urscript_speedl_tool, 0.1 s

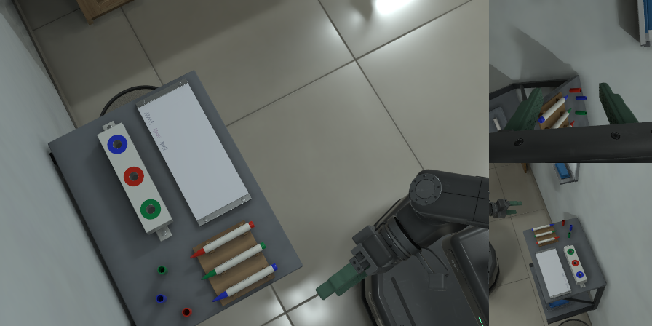R 148 1043 38, -73 42 -55, -44 -89 -10, 70. Base. Camera 1181, 0 97 23, 100 0 0

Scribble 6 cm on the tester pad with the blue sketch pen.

speedl(in_tool([-0.082, -0.030, 0.082, 0.43, -0.11, -1.68]), a=5)
rq_move(114)
set_base([0.000, 0.000, 0.00])
